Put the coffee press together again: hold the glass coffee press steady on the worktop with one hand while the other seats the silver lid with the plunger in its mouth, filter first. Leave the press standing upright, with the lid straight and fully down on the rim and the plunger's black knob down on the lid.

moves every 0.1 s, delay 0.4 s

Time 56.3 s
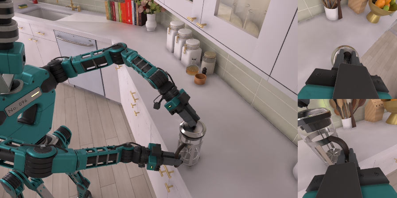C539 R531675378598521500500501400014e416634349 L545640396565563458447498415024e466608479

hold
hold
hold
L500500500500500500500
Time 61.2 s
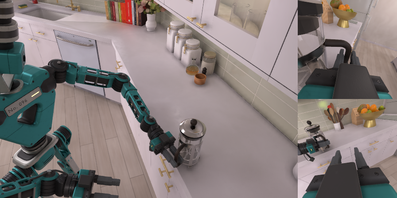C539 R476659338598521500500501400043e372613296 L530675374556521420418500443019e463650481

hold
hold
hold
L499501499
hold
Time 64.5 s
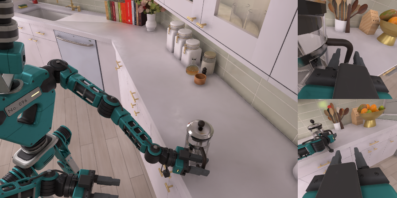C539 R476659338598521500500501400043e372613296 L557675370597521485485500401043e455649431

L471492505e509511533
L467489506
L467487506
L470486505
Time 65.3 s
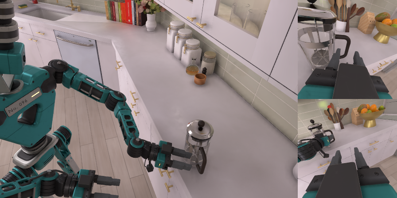C539 R476659338598521500500501400043e372613296 L539668373597521485485500401043e459656449

hold
hold
hold
hold
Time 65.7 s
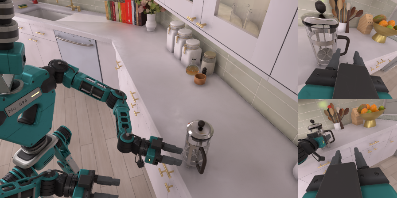C539 R476659338598521500500501400043e372613296 L531664374597521485485500401043e460657454

hold
hold
hold
hold
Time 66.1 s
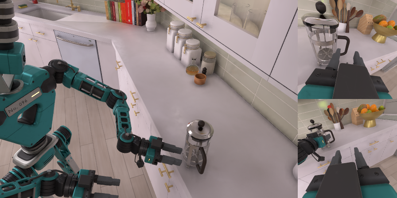C539 R476659338598521500500501400043e372613296 L531664374597521485485500401043e460657454

hold
hold
hold
hold
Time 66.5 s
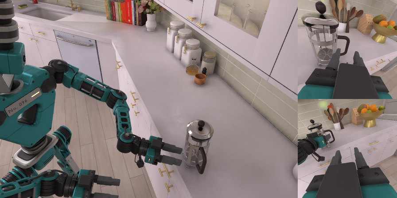C539 R476659338598521500500501400043e372613296 L531664374597521485485500401043e460657454

done
